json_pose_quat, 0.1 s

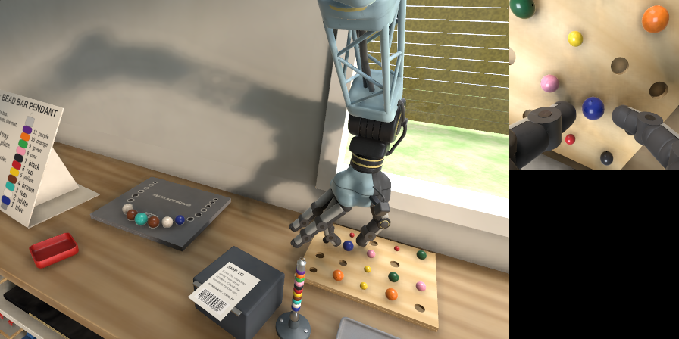R 868 -222 44, 0 1 -100, -52 85 1, 34, tips 0 -29 176, 30 124 157, 0 27 178, -30 119 162. Camera 277 -290 480, 79 42 -44, 48 -87 3
{"arm": {"position": [0.868, -0.222, 0.044], "rotation": [0.001, -0.272, 0.962, 0.004], "gripper": 0.034, "thumb": [0.000, -0.029, 0.176], "index": [0.030, 0.124, 0.157], "middle": [0.000, 0.027, 0.178], "ring": [-0.030, 0.119, 0.162]}}

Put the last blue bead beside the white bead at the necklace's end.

{"arm": {"position": [0.868, -0.222, 0.038], "rotation": [0.002, -0.272, 0.962, 0.003], "gripper": 0.026, "thumb": [0.000, -0.026, 0.176], "middle": [0.000, 0.023, 0.178], "ring": [-0.030, 0.124, 0.157]}}
